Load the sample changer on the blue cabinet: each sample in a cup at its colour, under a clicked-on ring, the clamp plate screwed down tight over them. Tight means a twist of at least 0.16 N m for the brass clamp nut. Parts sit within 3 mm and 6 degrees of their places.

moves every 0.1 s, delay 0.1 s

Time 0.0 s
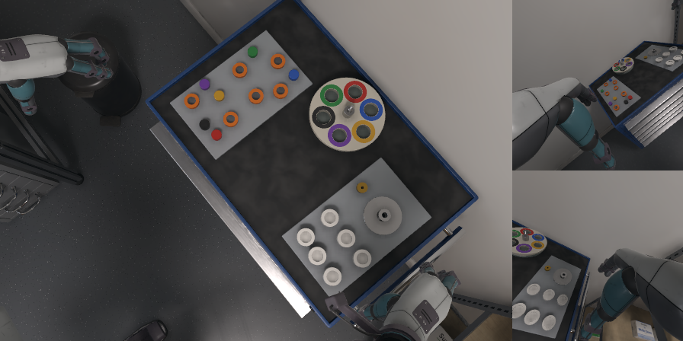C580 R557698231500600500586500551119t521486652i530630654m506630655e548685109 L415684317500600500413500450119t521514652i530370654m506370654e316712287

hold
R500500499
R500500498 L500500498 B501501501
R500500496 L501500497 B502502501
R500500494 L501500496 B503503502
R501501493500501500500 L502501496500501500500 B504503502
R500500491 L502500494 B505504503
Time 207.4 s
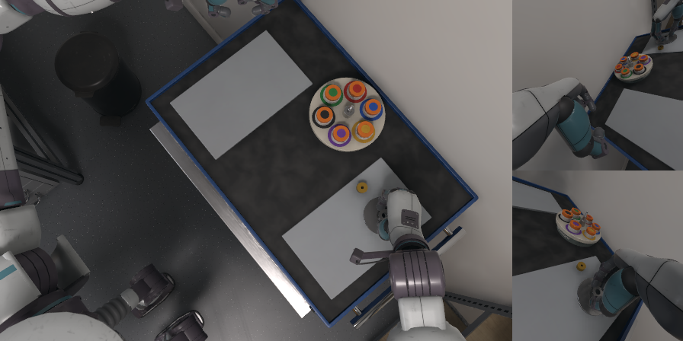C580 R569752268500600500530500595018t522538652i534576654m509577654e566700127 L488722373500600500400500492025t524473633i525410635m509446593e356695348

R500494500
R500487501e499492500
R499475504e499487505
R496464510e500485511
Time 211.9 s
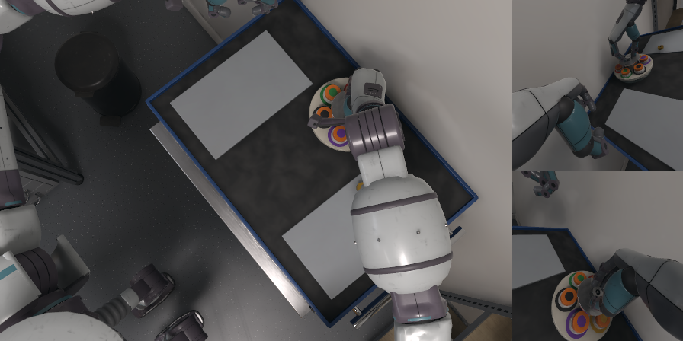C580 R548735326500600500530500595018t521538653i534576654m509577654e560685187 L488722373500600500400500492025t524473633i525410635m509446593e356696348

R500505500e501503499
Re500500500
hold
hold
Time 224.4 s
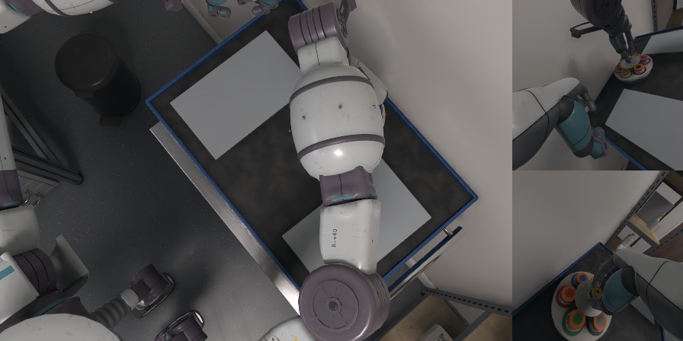C580 R548733327500600500578500438017t520539653i534576654m509576655e530673230 L488722373500600500400500493025t524473633i525410635m509446593e356694348

R499500500501478500500t500498500
R499500500501465500500t500495500i499504500m500504500e520486469
R500500499500453500500t501496500i500505501m500505500
R500499498500445500500i500505501m500505500e533491448
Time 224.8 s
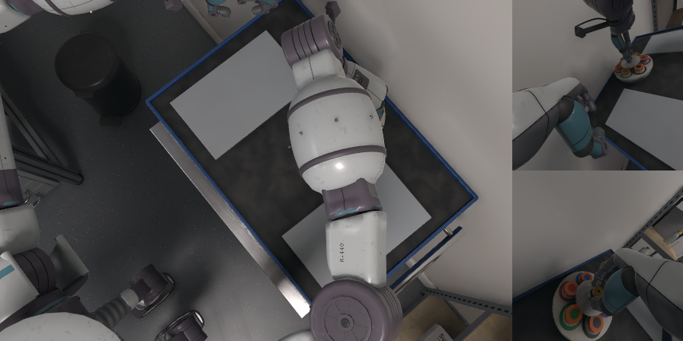C580 R548733327500600500593500464022t519536653i533578654m509579655e535670222 L488722373500600500400500493025t524473633i525410635m509446593e356695348

R500499498501442500500i501502500m500502499
R500499498501442501500e536508444
R501500498501444501500t501499500m500499500
R502500499501448501500e529522456
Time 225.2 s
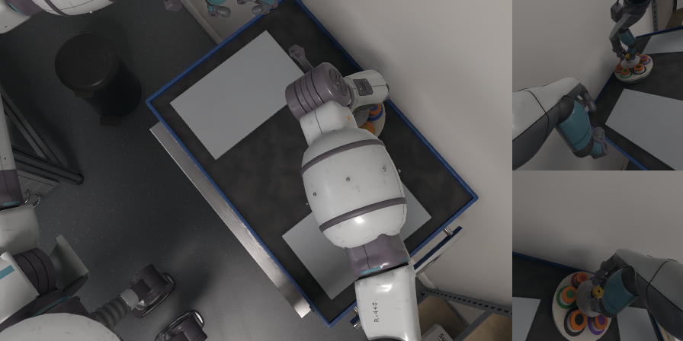C580 R547733327501600499594499533029t520534653i534583654m509584654e548669202 L488722373500600500400500493025t524473633i525410635m509446593e355695348

R502501499501453502500
R502500500501456502500e519527475
R502500500501459502500
R502500500501460501500
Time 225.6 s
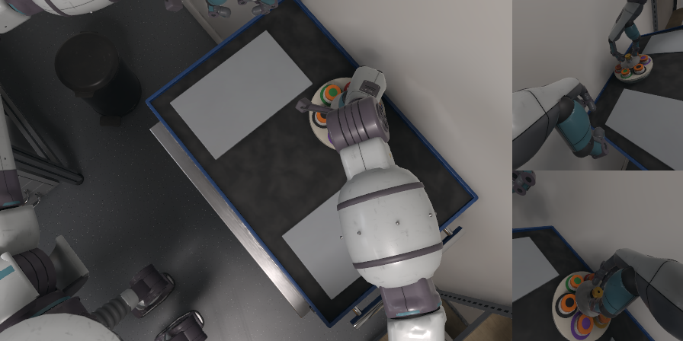C580 R548733326501600499542501591029t521533653i534582654m509583655e558678188 L488722373500600500400500493025t524473633i525410635m509446593e355694348

R502501500501461501500
R502501501501461501500e508548510
R502500502500460502500e502558524
R502502501499459502500e495561535 Le500502500
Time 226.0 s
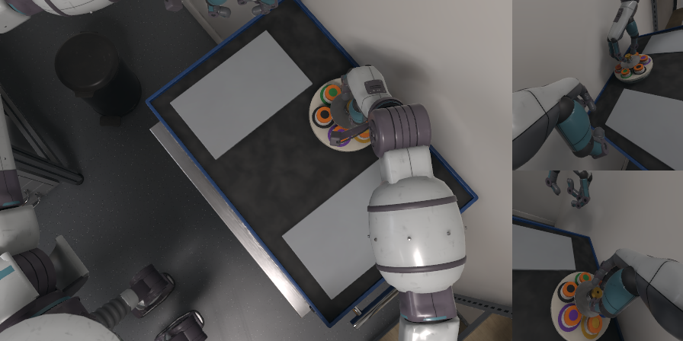C580 R548732326502600501487499599029t521533653i534582654m509583655e562693188 L488722373500600500400500493025t524473633i525410635m509446593e356694348

R501502501499461501500e488550540
R500503501499466501500
R500500501499478500500
hold
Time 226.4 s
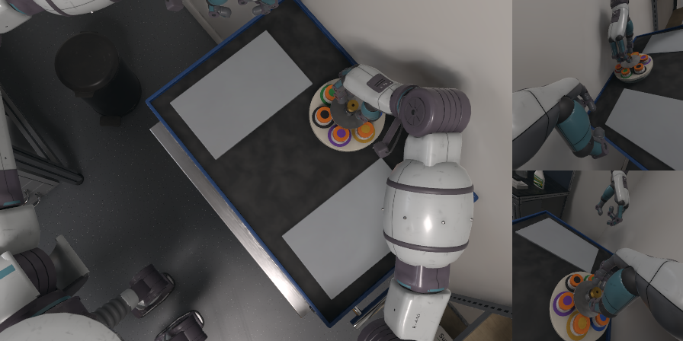C580 R549733327500600502437499578029t521533653i534582654m509583655e558712201 L488722373500600500400500492025t524473633i525410635m509446593e356694348

R499500499499498500500
hold
Rt500501500m500499500
R500501499499501501500t500504500i500497500m500496500
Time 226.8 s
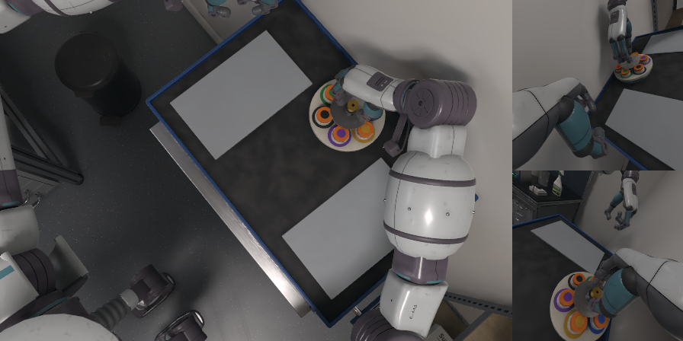C580 R549733326500600501431499572029t521533653i534582654m509583655e557713204 L488722373500600500400500493025t524473633i525410635m509446593e356694348

R500501497498502501500t500505500i500494500m500495500
R500500497498503500500i500494500m500495500
R500500498499504500500t500504500m500495500
R500500500500506500500t500504500i500496500m500500499
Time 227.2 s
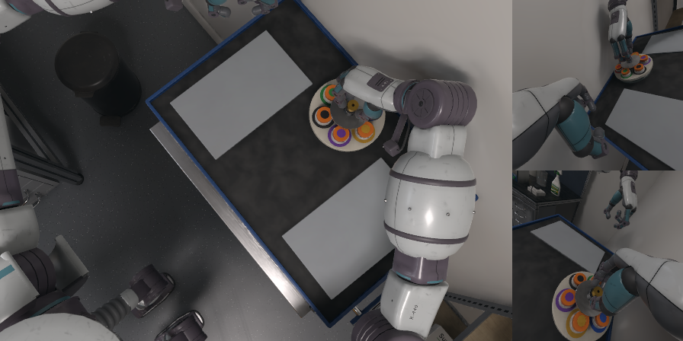C580 R549733326500600499433500574020t521538653i534577654m509579655e557712204 L488722373500600500400500493025t524473633i525410635m509446593e356694348

R500501500500509500500t500504500m500500499
R500500499500516500500t500503499i499499500m500496499
R500500499500524500500t501508497i499498499m500493498
R500500499500532500500t501509497i499497499m500492498e511489472
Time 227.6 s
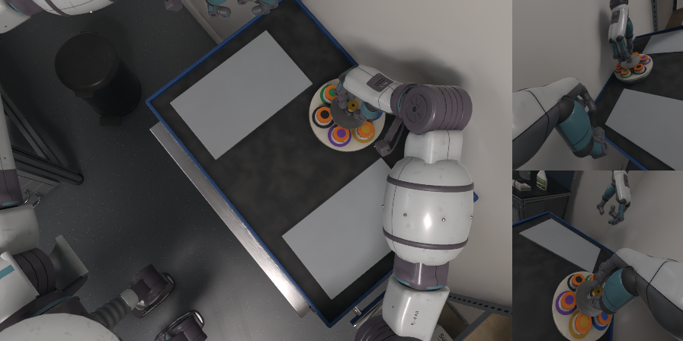C580 R548733326499600499444501583017t521539654i534575655m509579655e559712200 L488722373500600500400500493025t524473633i525410635m509446593e356694348

R500500499501538499500t501509497i499495498
R500500499501542499500t501511497m499492497
R499500499501542499500i499495498e504489486
R499500499501542500500
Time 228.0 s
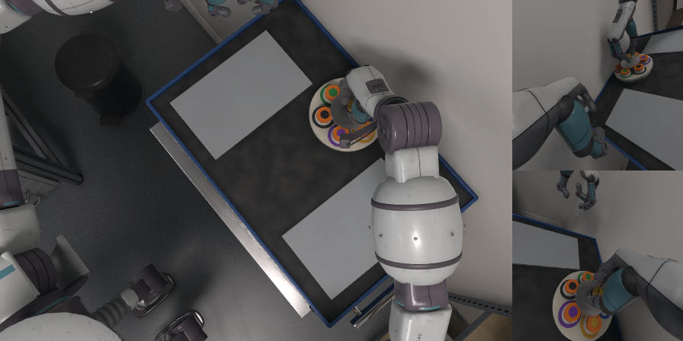C580 R548733326500600498492502600015t522541652i534575654m509578655e563707191 L488722373500600500400500492025t524473633i525410635m509446593e356695348

R500500499500543500500
R499500500500546499500
R499500500499549498500e488478523
R500500500499553498500
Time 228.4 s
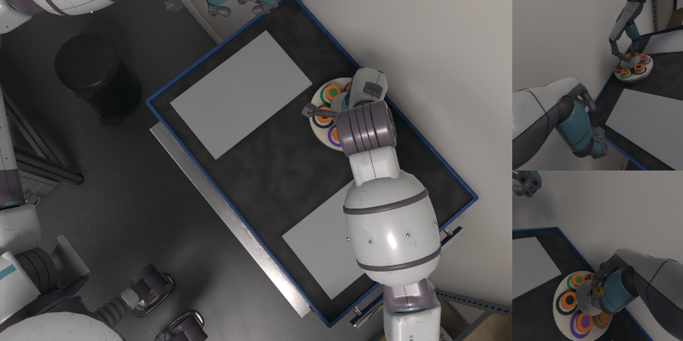C580 R548733326498600499551502586015t522542652i534576654m508578655e562701192 L488722373500600500400500493025t524473633i525410635m509446593e356695348

R500500500499556499500e477480543
R500500500499557499500e472479547
R500500500498557498500e464465549
R500501500497557498500e455451548
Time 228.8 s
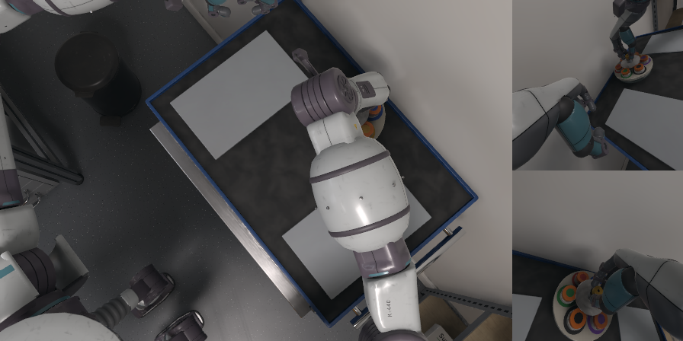C580 R548733326498600501597502526014t522542652i534576654m508577654e553693207 L488722373500600500400500493025t524473633i525410635m509446593e356695348

R500499500498556498500e449449547
R500499499498546498500e454463539
R500499499498534499500e464478529
R500499498499518500500
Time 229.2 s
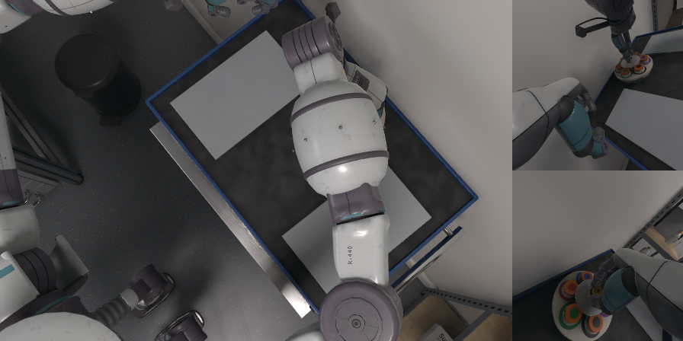C580 R548734327499600500591501458014t523541653i534576654m508576654e535676225 L488722373500600500400500493025t524473633i525410635m509446593e356695348

R500499498499507500500t498510497i498494498m500494498
hold
hold
R499499498500498500500t499509498i499496499m500496499e500495498
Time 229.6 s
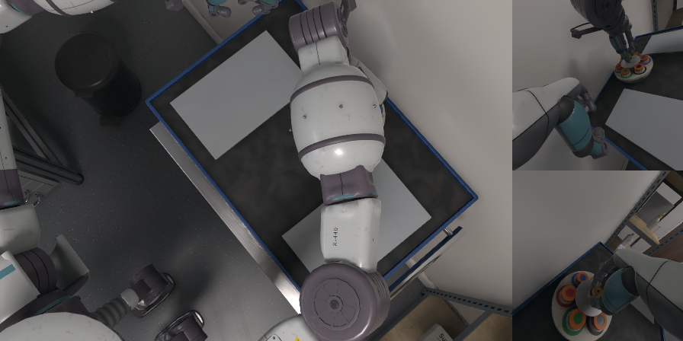C580 R548734327499600499578500438015t522540653i534575654m508576654e530674230 L488722373500600500400500493025t524473633i525410635m509446593e356695348

R499498498500497500500t500503499i500499499m500499499e498490496
R499498498500496500500t500499500i500501500m500501500e497488497
R499499498500493500500e500489494
R499499498500483500500t499500500i500501500m500501500
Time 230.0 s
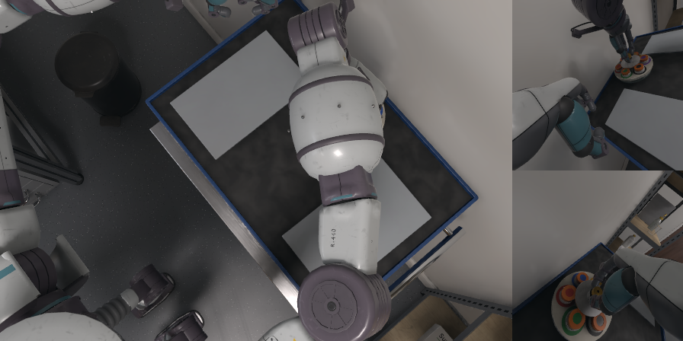C580 R548733326500600499580500440017t523539653i534576654m508576654e529671229 L488722373500600500400500493025t524473633i525410635m509446593e356695348

R499500498500472501500t499500500i500501500m500502500
R499500498500458501500t499498500i500503500m500503500
R499500498500447501500t500497499i500503500m500504500
R499499498500442501500i500503500e537499445
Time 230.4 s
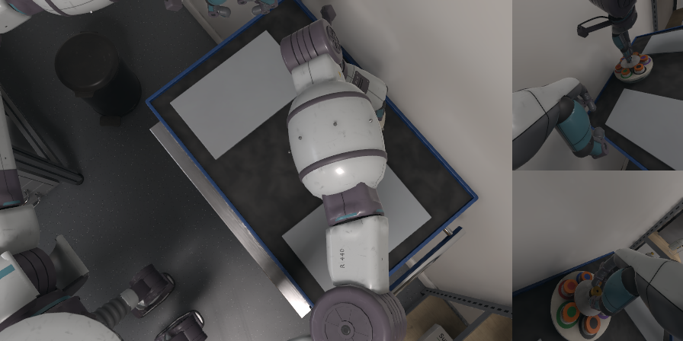C580 R548734326500600499596500472020t522537653i534579654m508578654e535667220 L488722373500600500400500493025t524473633i525410635m509446593e356695348

R499500498501441501500t500499500i500501500
R499499499502442502500t500499500m500501500e536514445
R500500498502445502500m500501500
R501499499502449501500e527525460
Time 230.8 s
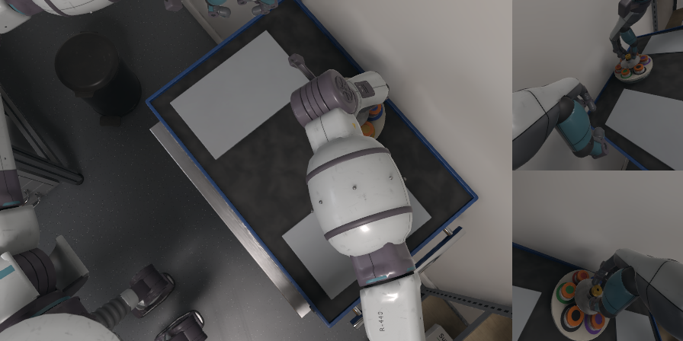C580 R548734325500600498586501551026t522535653i534581654m508581654e549669199 L488722373500600500400500493025t524473633i525410635m509446593e356695348

R501500499501454501500
R501499500501457501500
R501499500501458502500e515533486
R501500500502459502500
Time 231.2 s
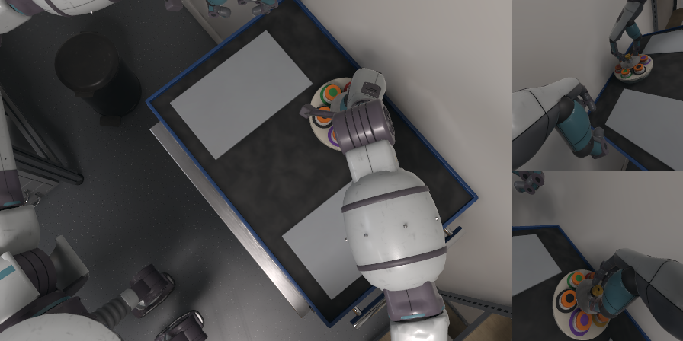C580 R548733325501600498536502593027t522534652i534581654m508582654e558680187 L488722373500600500400500493025t524473633i525410635m509446593e356695348

R501499500502460501500e509541505
R501500501501459501500e505555516
R501500502500457501500e499562529
R502501501500458501500e492553536
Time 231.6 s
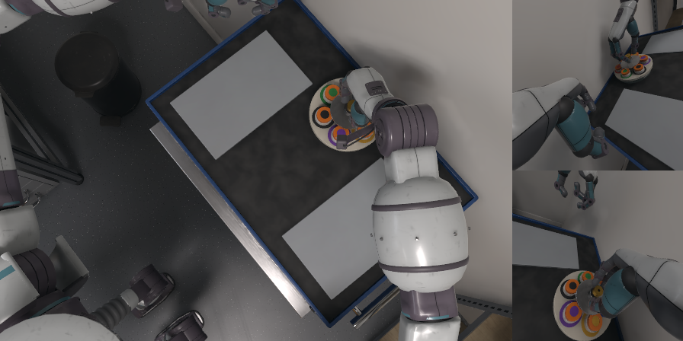C580 R548733325500600499480501598027t522534652i534581654m508582654e562696189 L488722372500600500400500493025t524473633i525410635m509446593e356695348

R501501501500464501500
R500498501500473501500
R499500499499485500500i500501500
Rt499499501m501500500
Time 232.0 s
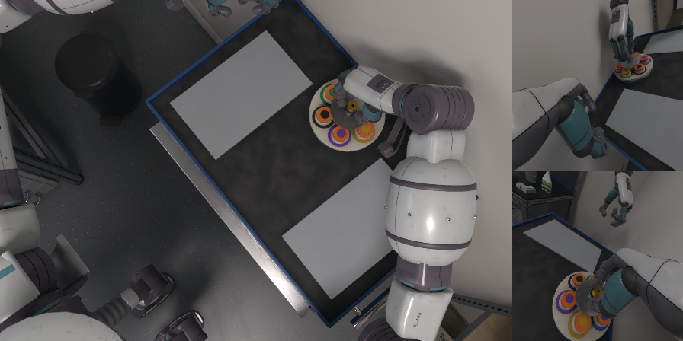C580 R549733325499600500438500578027t522534652i534581654m508582654e558710202 L488722373500600500400500493025t524473633i525410635m509446593e356695348

R501500500
R501501500500500500500
R501500501t500502500i500499500m500497500
R501500502501501499500t500506500i500495501m500495500
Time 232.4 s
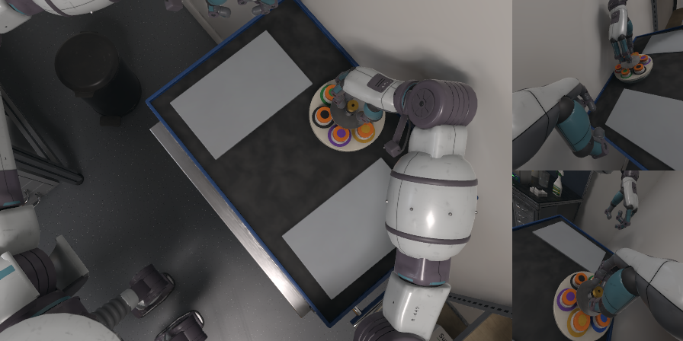C580 R549733325499600499431500573028t521533653i534582654m509582654e558710203 L488722373500600500400500493025t524473633i525410635m509446593e356695348

R500500502501503499500i500492501m500495500
R500500500501504499500t500505500i500496500m500495500
R500500500500505500500t500505500i499495500m499500500
R500500500500507500500t500504499i499497499m500498499
